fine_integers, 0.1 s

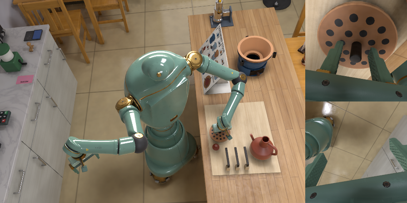R 195 -580 432, 0 0 -100, 0 -100 0, 110. L 371 190 38, -18 11 -98, -47 -88 -1, 45. Base. Camera 935 -538 1821, -49 26 -84, 62 78 -12
19523,-57957,43186,31407,13,-59,11000,37149,19030,3807,-29738,7435,3164,4457,0,0,0

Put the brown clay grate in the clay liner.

19542,-57964,43176,31406,13,-62,11000,37175,19034,3823,-29740,7439,3150,457,3,-5,2
